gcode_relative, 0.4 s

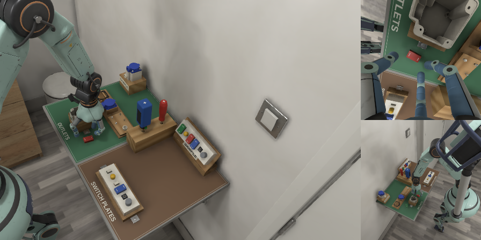R 340 164 856, 0 0 -100, 100 -2 0, 47, tips 0 -60 147, 15 9 147, -15 9 147. Base. Camera 164 -578 1776, 42 53 -74, 86 -49 14

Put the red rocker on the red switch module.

G91 G1 X1.4 Y-0.5 Z-26.1 A0.0 B0.0 C-0.5 S47.0
